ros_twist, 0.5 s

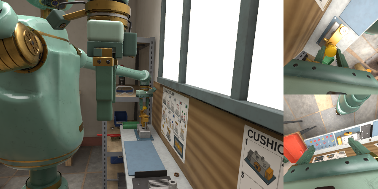R 276 -401 414, 0 0 -100, 0 100 0, 110. L 453 535 189, 1 1 -100, -88 -47 -1, 36. Base. Camera 299 -715 480, 11 98 -16, 99 -10 3

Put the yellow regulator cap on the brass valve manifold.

right_twist: {linear: {x: 0.000, y: 0.000, z: 0.000}, angular: {x: 0.00, y: 0.00, z: 0.00}}
right_gripper: {position: 0.110}
left_twist: {linear: {x: 0.002, y: -0.002, z: -0.027}, angular: {x: 0.00, y: 0.00, z: 0.00}}
left_gripper: {position: 0.026}
cmd_vel: {linear: {x: 0.000, y: 0.000}, angular: {z: 0.000}}
